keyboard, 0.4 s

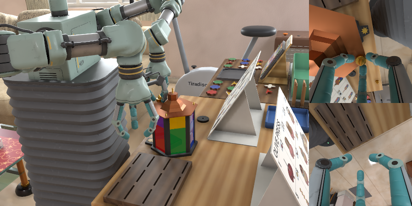R -71 392 734, 0 100 0, 15 0 -99, 44, tips 0 -30 147, 26 15 147, -26 15 147. L -6 468 1130, 0 100 0, -99 0 13, 27, tips 0 22 146, 15 -15 146, -20 -4 145. Base. Camera 1412, -2 40 92, 100 6 0

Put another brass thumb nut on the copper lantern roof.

L> d7 r45 w10 q10 z10 thumb 0 2 1 index 3 2 1 middle -1 -5 1
